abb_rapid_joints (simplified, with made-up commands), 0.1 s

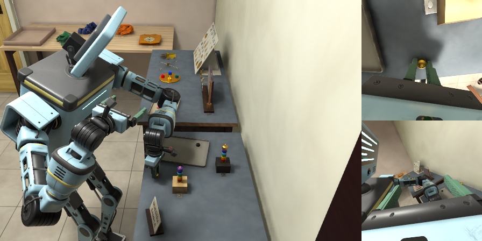R joints 77 45 -12 115 -55 67 -14, 411 -158 462, 5 100 -7, 99 -5 -14, 110. L joints 91 13 -85 98 -110 92 83, 425 -3 16, 0 0 -100, 1 -100 0, 23. Torso joints 450. Base. Camera 900 -931 1014, -30 77 -56, 93 37 1
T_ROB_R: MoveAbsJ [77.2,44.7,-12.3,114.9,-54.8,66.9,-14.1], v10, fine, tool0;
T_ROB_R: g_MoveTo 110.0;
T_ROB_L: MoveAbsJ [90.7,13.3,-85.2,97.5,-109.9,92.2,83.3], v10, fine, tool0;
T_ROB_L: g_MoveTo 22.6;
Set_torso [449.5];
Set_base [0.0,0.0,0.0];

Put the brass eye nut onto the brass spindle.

T_ROB_L: MoveAbsJ [91.4,13.3,-84.7,98.1,-109.2,92.9,83.6], v30, fine, tool0;
T_ROB_L: g_MoveTo 0.2;
Set_base [-0.3,0.0,0.0];
